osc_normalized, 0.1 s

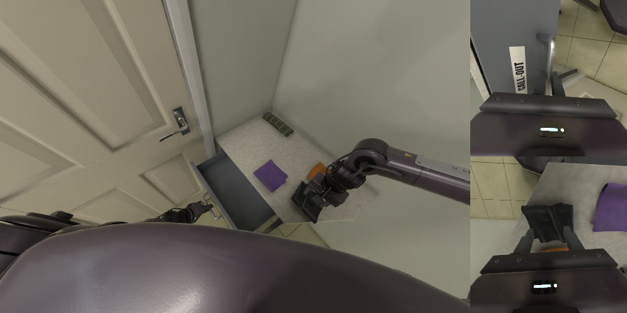R 361 -266 887, 0 1 -100, 62 78 0, 61. L 312 169 682, 52 -52 -67, -47 48 -74, 12. Base. Head 9 57. Camera 125 9 1487, 53 8 -84, 15 -99 0

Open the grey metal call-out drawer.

[0.000, 0.000, 0.000, 0.000, 0.000, 0.000, -0.11, 0.000, 0.000, 0.000, 0.000, 0.000, 0.000, 0.99, 0.000, 0.000, 0.000, 0.000, 0.000]
